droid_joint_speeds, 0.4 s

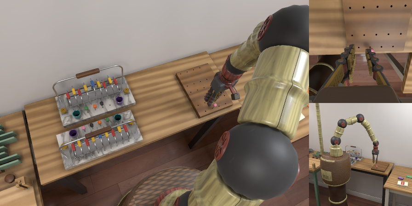R joints 40 24 42 86 1 28 -48, 450 -349 98, 0 1 -100, 12 -99 -1, 24. Torso joints 412. Base. Camera 85 142 1005, 40 -22 -89, -30 -95 10

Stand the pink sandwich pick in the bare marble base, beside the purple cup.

[0.11, 0.14, -0.01, -0.12, -0.01, 0.00, -0.10, 0.81, 0.000, 0.000, 0.000, 0.000]
